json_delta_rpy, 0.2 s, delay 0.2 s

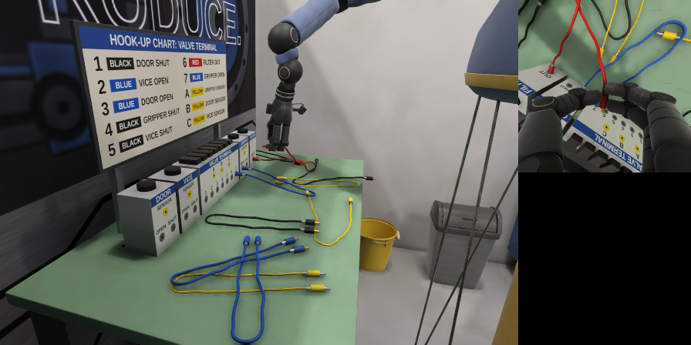R 589 -481 1001, 17 -23 -96, -16 95 -26, 6, tips 0 -16 160, 15 10 162, -15 14 161. Base. Camera 673 596 1287, -3 -94 -33, -100 3 0

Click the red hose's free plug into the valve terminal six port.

{"arm": {"position": {"x": 28.2, "y": 17.1, "z": -26.2}, "rotation": {"roll": -1.7, "pitch": 0.2, "yaw": -12.1}, "grip": 0.00, "thumb": {"thumb_x": 0.0, "thumb_y": 1.0, "thumb_z": -0.5}, "index": {"index_x": 0.0, "index_y": -1.0, "index_z": -0.9}, "middle": {"middle_x": 0.0, "middle_y": -1.0, "middle_z": -1.0}}, "base": {"forward": 0.0, "left": 0.1, "turn_left": 0.0}}
